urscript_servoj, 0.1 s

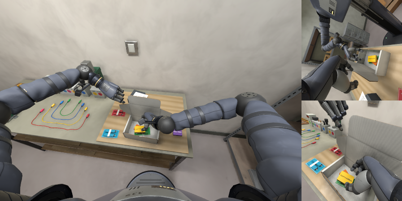R joints 75 27 -111 121 19 -57 119, 415 50 133, -8 45 -89, 99 16 -1, 24, tips 15 19 124, 15 73 125, 6 44 74, -10 40 66, -21 39 59. L joints 81 52 -89 86 137 -72 -120, 518 174 244, 25 -41 -88, 69 71 -13, 19, tips 15 -23 124, 15 -71 125, 6 -43 75, -10 -40 66, -21 -39 59. Torso joints 776. Base. Head 0 49. Camera 128 -1 685, 66 0 -75, 0 -100 0
servoj([1.3172, 0.4795, -1.9317, 2.1105, 0.3240, -1.0030, 2.0853]) # right
rq_move(190) # right
set_thumb([0.015, 0.019, 0.124]) # right
set_index([0.015, 0.073, 0.125]) # right
set_middle([0.006, 0.044, 0.074]) # right
set_ring([-0.010, 0.040, 0.066]) # right
set_little([-0.021, 0.039, 0.059]) # right
servoj([1.4175, 0.9160, -1.5535, 1.5020, 2.3884, -1.2567, -2.0964]) # left
rq_move(205) # left
set_thumb([0.015, -0.023, 0.124]) # left
set_index([0.015, -0.071, 0.125]) # left
set_middle([0.006, -0.043, 0.075]) # left
set_ring([-0.010, -0.040, 0.066]) # left
set_little([-0.021, -0.039, 0.059]) # left
set_torso([0.776])
set_base([0.000, 0.000, 0.0000])
set_head([-0.0010, 0.8514])

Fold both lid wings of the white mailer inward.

servoj([1.4717, 0.4876, -1.9479, 2.1756, 0.5581, -0.9483, 1.9162]) # right
rq_move(205) # right
set_thumb([0.015, 0.023, 0.123]) # right
set_index([0.015, 0.067, 0.124]) # right
set_middle([0.006, 0.043, 0.073]) # right
set_ring([-0.010, 0.040, 0.065]) # right
set_little([-0.021, 0.038, 0.059]) # right
servoj([1.4184, 0.9164, -1.5535, 1.5045, 2.3876, -1.2555, -2.0946]) # left
rq_move(206) # left
set_thumb([0.015, -0.024, 0.125]) # left
set_index([0.015, -0.070, 0.125]) # left
set_little([-0.021, -0.039, 0.060]) # left
set_head([0.0017, 0.8505])
